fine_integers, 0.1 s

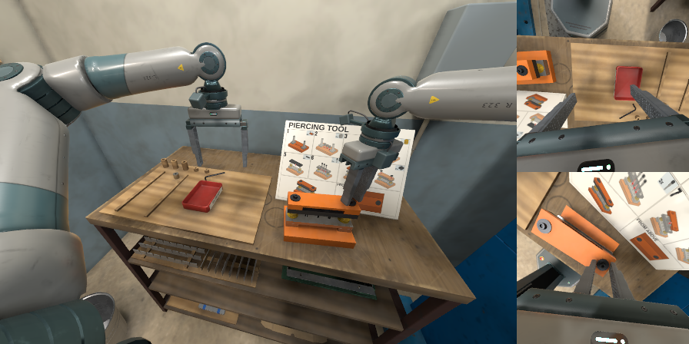R 563 -74 140, 0 0 -100, 66 -75 0, 32. L 525 308 193, 0 0 -100, -34 94 0, 128. Base. Head 22 33. Camera 138 36 462, 77 30 -55, 37 -93 0
56262,-7413,13965,-29390,-11097,26,3206,52477,30759,19348,-5437,30933,12,12800,0,0,0,3753,5833

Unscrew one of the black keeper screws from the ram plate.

56245,-7400,13904,-29394,-11099,46,1710,52486,30755,19322,-5437,30933,12,12800,10,22,-3,3726,5843
